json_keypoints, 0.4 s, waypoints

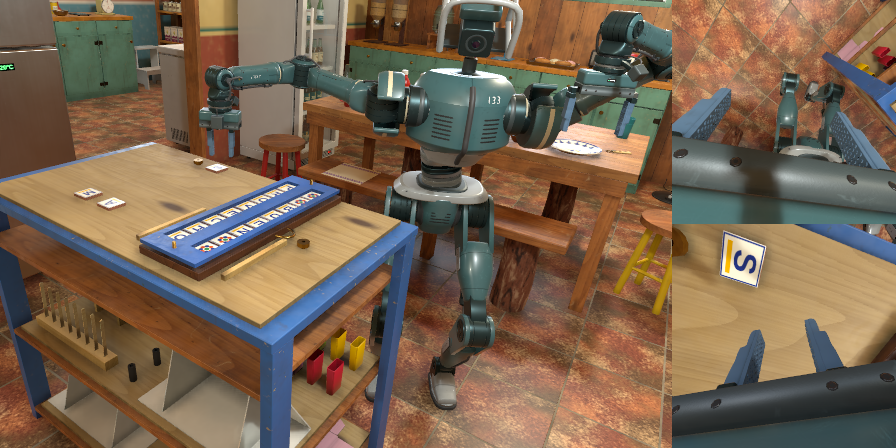R 103 -681 98, 1 0 -100, -2 100 0, 46. L 349 229 310, 0 0 -100, 0 -100 0, 110. Base. Camera 1470 -286 557, -90 -3 -43, -7 100 7
{"right": {"points": [101.6, -681.0, 217.5, 103.4, -713.8, 97.5, 102.1, -648.1, 97.6]}, "left": {"points": [348.8, 228.7, 429.8, 348.8, 163.5, 309.9, 348.7, 293.5, 309.7]}, "base": [0.0, 0.0, 0.000]}

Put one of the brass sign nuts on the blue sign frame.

{"right": {"points": [54.1, -730.3, 216.9, 73.7, -758.4, 97.3, 37.7, -703.5, 96.6]}, "left": {"points": [348.7, 228.4, 430.2, 348.8, 163.3, 310.2, 348.7, 293.3, 310.1]}, "base": [0.0, -0.1, 0.000]}
